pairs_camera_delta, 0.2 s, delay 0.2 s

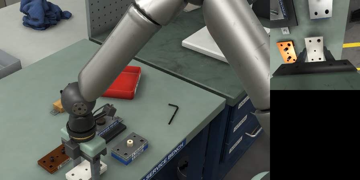R -124 203 952, 0 82 57, 76 37 -53, 56. Camera 741, 0 -82 -58

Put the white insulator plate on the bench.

position x=+1 y=+10 z=+8 rotation rx=+0.1 ry=-0.1 rz=+0.1 grip=+16
